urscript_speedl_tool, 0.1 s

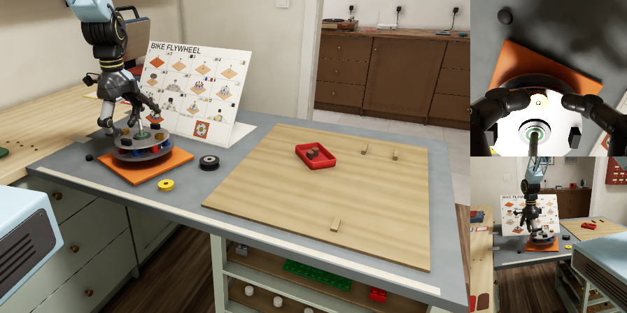R -323 392 899, 1 100 4, 36 -4 93, 36, tips 0 -34 160, 30 124 157, 0 25 160, -30 125 157. Camera 474, -1 48 88, 100 2 0

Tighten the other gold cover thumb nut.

speedl(in_tool([-0.014, -0.102, -0.011, 0.00, 0.00, -0.01]), a=5)
rq_move(205)
set_thumb([0.000, 0.000, 0.000])
set_index([0.000, 0.000, 0.000])
set_middle([0.000, 0.000, 0.000])
set_ring([0.000, 0.000, 0.000])
